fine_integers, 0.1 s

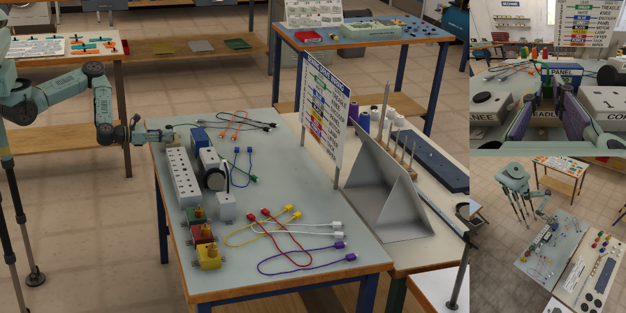R 798 -105 78, 99 6 -11, 7 -100 1, 18. Base. Camera 699 -2068 1060, 16 86 -49, 98 -18 1
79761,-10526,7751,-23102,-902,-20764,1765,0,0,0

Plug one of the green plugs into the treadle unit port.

79854,-10489,6051,-23617,-864,-20129,827,18,-19,0
